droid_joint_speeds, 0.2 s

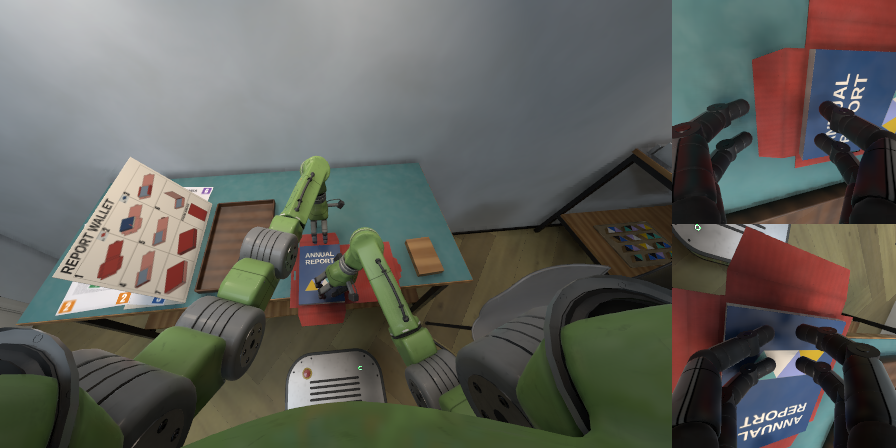R joints -18 -39 65 78 69 -125 -38, 345 -2 35, -10 41 -91, -22 88 42, 19, tips 19 -16 144, 18 19 145, -18 19 146, -18 -17 145. L joints -19 37 29 24 52 -131 66, 559 13 43, -26 1 -96, -96 1 26, 66, tips 19 41 147, 18 -41 146, -18 -41 146, -18 41 146. Torso joints 690. Base. Head -5 55. Camera 104 -7 746, 57 -5 -82, -9 -100 0

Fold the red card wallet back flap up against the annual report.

[0.00, 0.01, 0.00, -0.01, 0.00, 0.00, 0.00, 0.72, 0.000, -0.019, 0.004, 0.000, 0.000, 0.000, 0.000, 0.000, 0.000, 0.000, -0.009, 0.000, -0.01, 0.01, -0.19, 0.04, -0.14, 0.22, -0.14, 0.48, 0.000, 0.000, 0.000, 0.000, 0.000, 0.000, 0.000, 0.000, 0.000, 0.000, 0.000, 0.000, 0.000, 0.000, 0.000, 0.00, 0.00, 0.00]
